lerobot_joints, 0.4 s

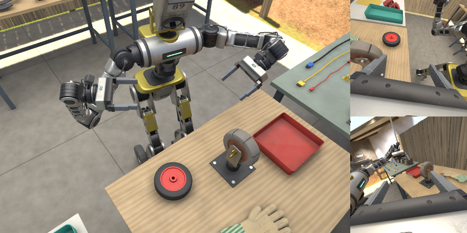R joints 22 43 37 121 -56 88 -19, 331 -266 325, 36 93 -7, 93 -36 -1, 110. L joints 88 56 -61 105 -50 72 -37, 410 103 276, 0 -82 -57, -100 0 0, 110. Torso joints 369. Base. Camera 910 -419 918, -56 31 -77, 45 89 3
{"right_j1.pos": 22.2, "right_j2.pos": 43.3, "right_j3.pos": 37.5, "right_j4.pos": 120.9, "right_j5.pos": -56.3, "right_j6.pos": 88.0, "right_j7.pos": -19.3, "right_grip.pos": 100, "left_j1.pos": 87.7, "left_j2.pos": 56.1, "left_j3.pos": -60.9, "left_j4.pos": 105.4, "left_j5.pos": -50.4, "left_j6.pos": 71.9, "left_j7.pos": -36.5, "left_grip.pos": 100, "t1.pos": 369.0, "forward.pos": 0.0, "left.pos": 0.0, "turn_left.pos": 0.0}

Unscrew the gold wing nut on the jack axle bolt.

{"right_j1.pos": 22.0, "right_j2.pos": 43.2, "right_j3.pos": 37.8, "right_j4.pos": 121.0, "right_j5.pos": -56.2, "right_j6.pos": 88.1, "right_j7.pos": -19.2, "right_grip.pos": 100, "left_j1.pos": 87.8, "left_j2.pos": 56.0, "left_j3.pos": -60.9, "left_j4.pos": 105.4, "left_j5.pos": -50.4, "left_j6.pos": 71.9, "left_j7.pos": -36.5, "left_grip.pos": 100, "t1.pos": 369.0, "forward.pos": 39.7, "left.pos": 3.1, "turn_left.pos": 7.8}
